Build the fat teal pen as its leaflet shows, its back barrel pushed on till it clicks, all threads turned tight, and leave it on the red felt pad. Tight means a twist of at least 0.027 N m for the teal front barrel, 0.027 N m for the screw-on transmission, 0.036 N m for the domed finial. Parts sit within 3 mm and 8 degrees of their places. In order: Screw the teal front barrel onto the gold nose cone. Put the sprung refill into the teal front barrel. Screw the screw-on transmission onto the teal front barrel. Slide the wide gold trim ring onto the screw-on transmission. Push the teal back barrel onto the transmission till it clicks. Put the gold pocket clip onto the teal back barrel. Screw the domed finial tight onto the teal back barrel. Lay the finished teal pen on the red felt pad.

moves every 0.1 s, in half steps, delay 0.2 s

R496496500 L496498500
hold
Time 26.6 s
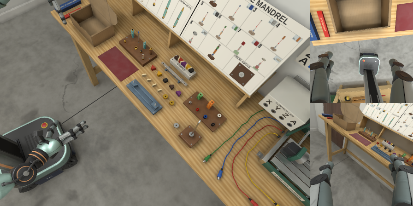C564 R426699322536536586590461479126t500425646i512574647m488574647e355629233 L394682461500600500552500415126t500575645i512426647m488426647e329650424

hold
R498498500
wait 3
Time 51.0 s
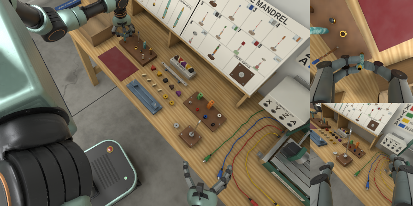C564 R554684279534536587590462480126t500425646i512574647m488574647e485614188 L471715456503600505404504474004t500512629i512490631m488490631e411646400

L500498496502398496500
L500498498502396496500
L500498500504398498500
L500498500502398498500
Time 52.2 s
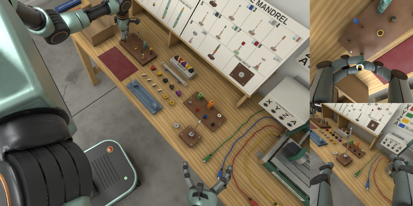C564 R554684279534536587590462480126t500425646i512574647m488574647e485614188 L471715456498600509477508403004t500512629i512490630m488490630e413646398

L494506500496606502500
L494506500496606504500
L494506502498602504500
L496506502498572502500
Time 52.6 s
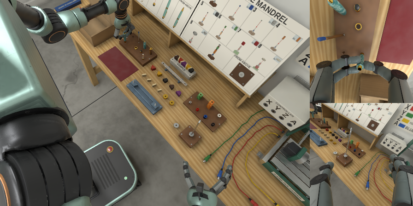C564 R554684279534536587590462480126t500425646i512574647m488574647e485614188 L471715456502600507417506445004t500512629i512490630m488490630e411646399

hold
hold
hold
L496500500
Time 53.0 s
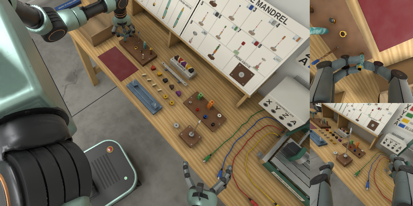C564 R554684279534536587590462480126t500425646i512574647m488574647e485614188 L471715456503600505402504482004t500512629i512490630m488490630e411645400

L496494500
L496492500500502500500
Lt500499500i500502498m500502499
L496496498500502500500
hold
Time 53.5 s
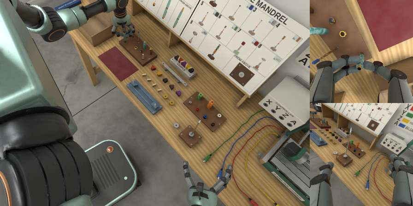C564 R554684279534536587590462480126t500425646i512574647m488574647e485614188 L471714456503600504402504482004t500511629i512490631m488490631e411645400

hold
L500498500502458498500
L500498498502416498500
L500500498502400496500
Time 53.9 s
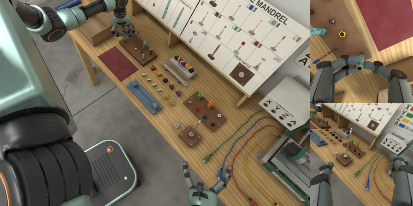C564 R554684279534536587590462480126t500425646i512574647m488574647e485614188 L470714456503600505402504480005t500512630i512490630m488490631e411646400

L500498498502398496500
L500498498502398496500m500503499
L500498498504398498500t500498499
L500500498504398498500
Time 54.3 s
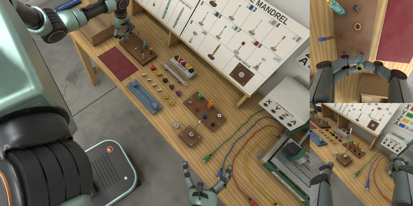C564 R554684279534536587590462480126t500425646i512574647m488574647e485614188 L471714456501600508441506420005t500512630i512490630m488490631e412646399

L500500500502406496500m500503498
L500504500502440498500
L498508500500482500500
L496506500498538500500
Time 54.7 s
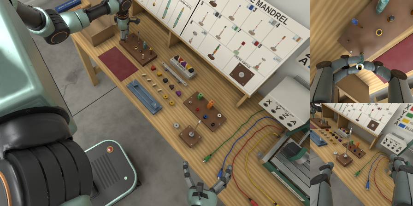C564 R554684279534536587590462480126t500425646i512574647m488574647e485614188 L471715456496600509508509401005t500512630i512490630m488490631e414646398

L494504500498580502500i500503499
L494504500498600504500t500497498
L494504500496606504500
L494504502496608504500
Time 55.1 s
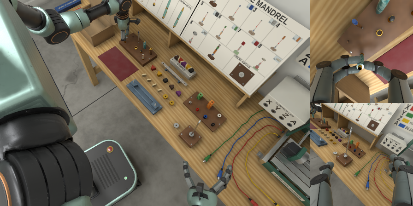C564 R554684279534536587590462480126t500425646i512574647m488574647e485614188 L471715456499600509465508407005t500512629i512490630m488490630e413646398

L494504502496604502500m500503499
L494504502496604502500
L494502502498598504500t500496499
L494498500498564502500
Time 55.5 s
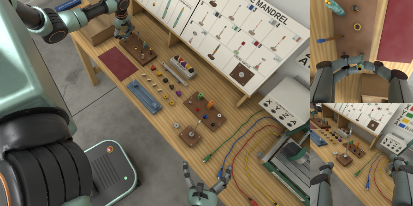C564 R554684279534536587590462480126t500425646i512574647m488574647e485614188 L471715456503600506410505456005t500512629i512490630m488490630e411646399

L494494500500518500500
L496494500500464500500t500498499
L498496498502422498500t500499499m500503498
L500496496502402496500
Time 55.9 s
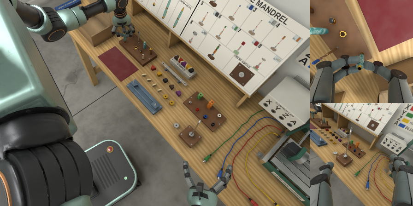C564 R554684279534536587590462480126t500425646i512574647m488574647e485614188 L471715456503600505403504477004t500511629i512490631m488490631e411646400

L500496496504398496500i500502499
L500496498504398496500
L500496500502396496500
L500496500502396496500
